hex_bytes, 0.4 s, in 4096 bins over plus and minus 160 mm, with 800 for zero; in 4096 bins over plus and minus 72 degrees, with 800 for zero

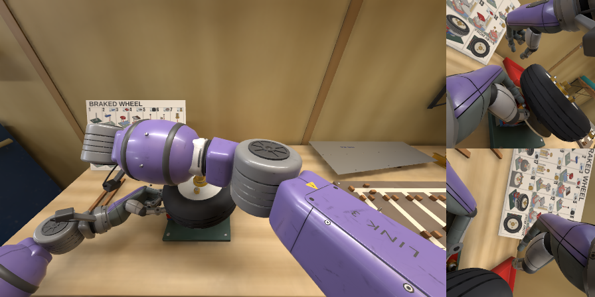R -163 308 386, 66 64 40, -63 18 75, 8, tips 15 31 124, 15 63 125, 7 43 74, -10 41 66. L -157 364 255, 98 17 -9, -9 0 -100, 6, tips 16 -31 125, 16 -60 125, 7 -45 63, -11 -43 56. Base. Head 0 34. Camera 1271, 0 56 83, 100 0 0

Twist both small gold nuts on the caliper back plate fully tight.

800800800800800800EB880080080080080080080080080080080080080681275488E7FD7E7E767FC80D8037F37EC80880180D83B800814839800800800800800
